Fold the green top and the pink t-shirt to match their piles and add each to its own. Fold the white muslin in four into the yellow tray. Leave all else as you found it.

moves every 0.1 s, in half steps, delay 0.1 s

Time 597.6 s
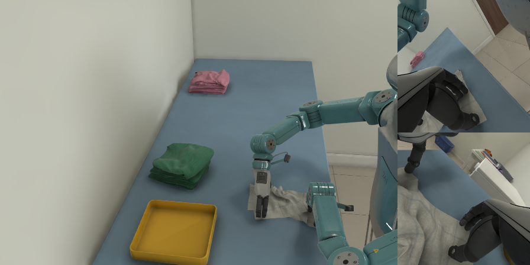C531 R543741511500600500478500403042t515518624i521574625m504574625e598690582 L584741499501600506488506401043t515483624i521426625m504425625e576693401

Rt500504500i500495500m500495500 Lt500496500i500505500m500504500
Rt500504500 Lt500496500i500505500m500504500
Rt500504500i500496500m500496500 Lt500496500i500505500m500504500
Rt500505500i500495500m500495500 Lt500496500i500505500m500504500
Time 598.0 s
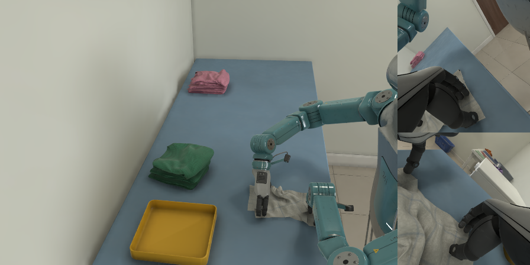C531 R543741511500600500478500403034t515520624i521569625m504569625e598690582 L584741499501600506488506401034t515480624i521432626m504430625e576693401

Rt500505500 Lt500496500i500505500m500504500
Rt500505500i500495500m500496500 Lt500496500i500506500m500504500
Rt500505500i500495500m500495500 Lt500495500i500506500m500504500
Rt500506500i500495500 Lt500495500i500506500m500504500
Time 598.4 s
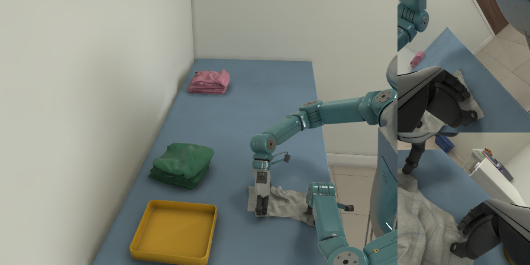C531 R543741511500600500478500403026t515523625i521564625m504564625e598690582 L584741499501600506488506401026t515477624i521438626m504434625e576693401

Rt500506500i500495500m500495500 Lt500495500i500506500m500504500
Rt500506500i500495500m500495500 Lt500495500i500506500m500504500
Rt500507500i500495500m500495500 Lt500494500i500506500m500504500
Rt500507500i500495500m500495500 Lt500494500i500506499m500504500
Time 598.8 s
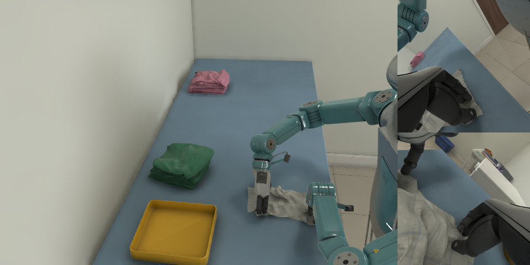C531 R543741511500600500478500403013t515530625i521557626m504557625e598690582 L584741499501600506488506401014t515472625i521446626m504440625e576693401

Rt501507499i500495500m500495500 Lt500494500i500507499m500504500
Rt501508499i500494500m500495500 Lt501494500i500506499m500504500
Rt501508499i500494499m500495500 Lt501494500m500504500
R502504501500500500500i500493499m500495500 Lt500493499m500505500
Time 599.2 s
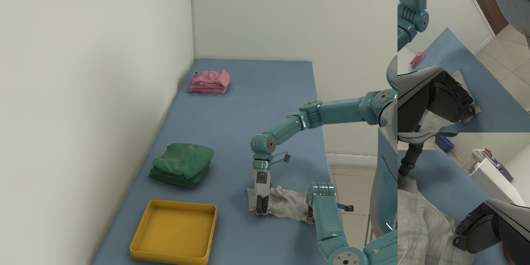C531 R542741510500600500478500403001t515536625i521552626m504552626e598690582 L584741499501600506488506401004t515467625i521452625m504444625e576693401

R502504501t500505500m500495500 Lt500493499m500505500
Rt500502499i500498499m500499499 Lt500493499m500505500
Rt501516495i498489496m500495497 L500504500t501493499m500505500
Rt503529487i497481491m501490494 Lt501498499m500505500
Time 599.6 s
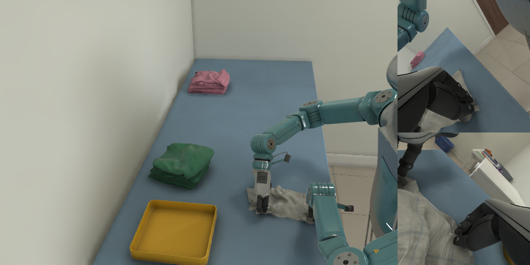C531 R543741511500600500478500403000t515537625i521551626m504550625e598690582 L584741499501600506488506401000t514464625i521451625m504450626e576694401

Rt505537482i497475487m501487493 Lt501491498i499505498m500502499
Lt503478492i498514494m500505496
Lt504466485i497521490m501509494
Rt505535482 Lt505464482i497524487m501510494
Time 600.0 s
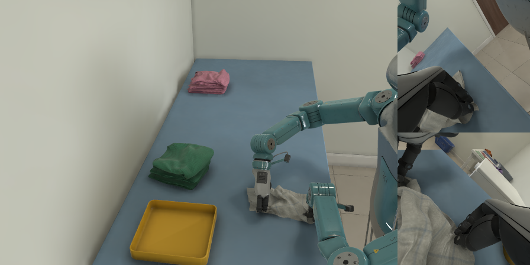C531 R543741511500600500478500403000t514538624i521550626m504549625e598690582 L584741499501600506488506401000t514463625i521451625m506451624e576694401

hold
hold
hold
hold
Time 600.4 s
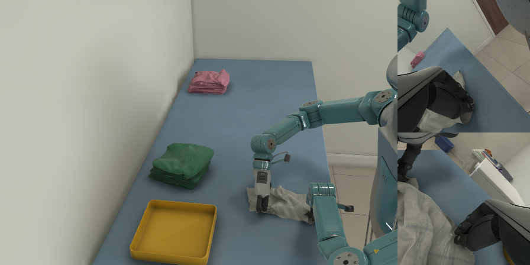C531 R543741511500600500478500403000t514538624i521550626m504549625e598690582 L584741499501600506488506401000t513461624i521454624m508451624e576694401

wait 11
R497498500 L498496499
R493490502 L498488499
R489480501 L498478499
R487470500 L500472500
R486466499 L500468500
